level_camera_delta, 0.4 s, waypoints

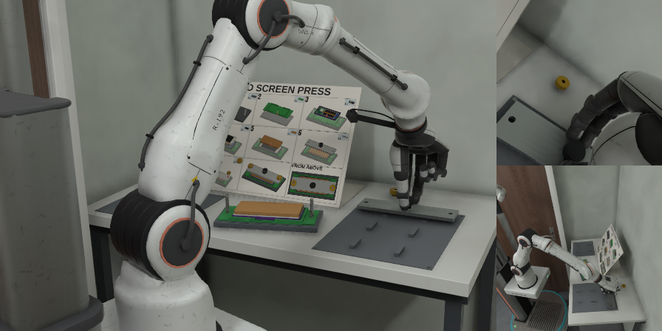R 343 478 1373, 0 100 0, 48 0 88, 26, tips 22 42 177, 34 89 178, 9 89 178, -14 57 94, -30 56 85. Base. Camera 519, -1 27 96, 100 3 0

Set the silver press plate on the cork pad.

R500499500499499499483t500509498i499494499m500493498r500500499l500500499 B500500500
